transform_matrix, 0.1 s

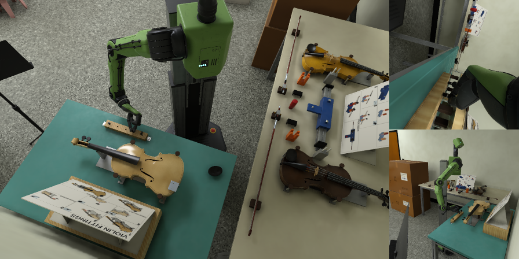R 102 -377 54, 89 -27 -36, 31 95 7, 0, tips 15 34 125, 17 51 125, 6 44 71, -10 40 62. Base. Camera 775 -236 1289, -43 13 -89, 23 97 3
matrix: -0.320 0.312 0.895 0.102 0.173 0.948 -0.268 -0.377 -0.932 0.069 -0.357 0.054; gripper: 0.000; thumb: 0.015 0.034 0.125; index: 0.017 0.051 0.125; middle: 0.006 0.044 0.071; ring: -0.010 0.040 0.062
base: 0.000 0.000 0.000

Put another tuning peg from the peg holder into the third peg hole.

matrix: -0.321 0.313 0.894 0.102 0.173 0.947 -0.270 -0.377 -0.931 0.068 -0.358 0.054; thumb: 0.017 0.049 0.120; index: 0.018 0.043 0.122; middle: 0.006 0.044 0.068; ring: -0.010 0.040 0.059
